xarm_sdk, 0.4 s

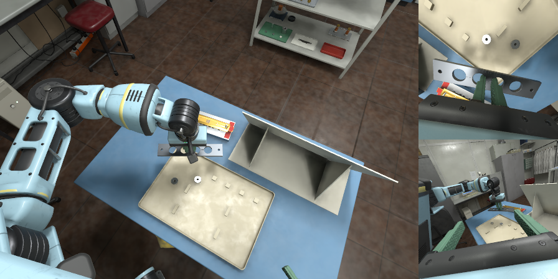R 422 -40 289, 2 100 -7, 100 -2 -4, 110. L 487 369 113, 3 4 -100, -84 54 0, 13. Base. Camera 364 67 783, 26 39 -88, 84 -54 1
right.set_servo_cartesian([422.3, -40.2, 289.0, -148.2, -85.3, 57.2])
right.set_gripper_position(850)
left.set_servo_cartesian([487.2, 369.1, 112.6, 180.0, 2.7, -122.8])
left.set_gripper_position(97)
base.move(0.0, 0.0, 0.0)

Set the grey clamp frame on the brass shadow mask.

right.set_servo_cartesian([422.4, -40.3, 289.0, -148.4, -85.3, 57.3])
left.set_servo_cartesian([551.2, 437.6, 102.4, 180.2, 0.9, -138.7])
left.set_gripper_position(2)
